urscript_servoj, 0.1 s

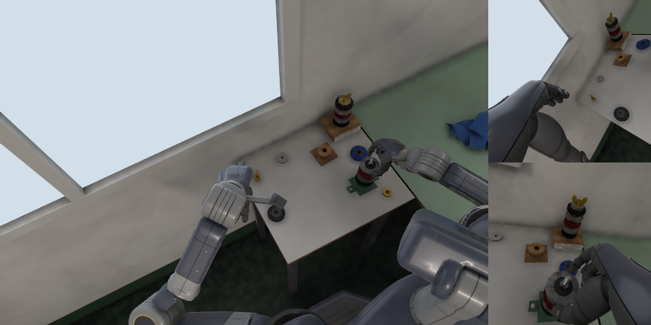R joints 89 55 -97 123 36 -67 65, 443 -252 139, 15 34 -93, 92 -40 0, 38, tips 15 10 124, 15 82 126, 7 45 63, -10 42 56, -22 42 51. L joints 48 82 -51 113 78 -96 27, 443 148 339, 0 0 -100, -87 50 0, 96, tips 15 12 123, 21 -106 124, 4 -106 125, -13 -107 122, -28 -104 102. Torso joints 535. Base. Camera 36 242 1247, 47 -12 -87, -44 -89 -11
servoj([1.5582, 0.9562, -1.6858, 2.1476, 0.6254, -1.1613, 1.1259]) # right
rq_move(154) # right
set_thumb([0.015, 0.010, 0.124]) # right
set_index([0.015, 0.082, 0.126]) # right
set_middle([0.007, 0.045, 0.063]) # right
set_ring([-0.010, 0.042, 0.056]) # right
set_little([-0.022, 0.042, 0.051]) # right
servoj([0.8356, 1.4316, -0.8962, 1.9699, 1.3535, -1.6826, 0.4676]) # left
rq_move(0) # left
set_thumb([0.015, 0.012, 0.123]) # left
set_index([0.021, -0.106, 0.124]) # left
set_middle([0.004, -0.106, 0.125]) # left
set_ring([-0.013, -0.107, 0.122]) # left
set_little([-0.028, -0.104, 0.102]) # left
set_torso([0.535])
set_base([0.000, 0.000, 0.0000])

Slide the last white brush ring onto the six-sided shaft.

servoj([1.6169, 0.9871, -1.6848, 2.1955, 0.6258, -1.2213, 1.1287]) # right
rq_move(134) # right
set_thumb([0.015, 0.004, 0.124]) # right
set_index([0.015, 0.089, 0.126]) # right
set_middle([0.007, 0.044, 0.066]) # right
set_ring([-0.010, 0.041, 0.058]) # right
set_little([-0.022, 0.041, 0.052]) # right
set_base([0.000, 0.000, -0.0002])
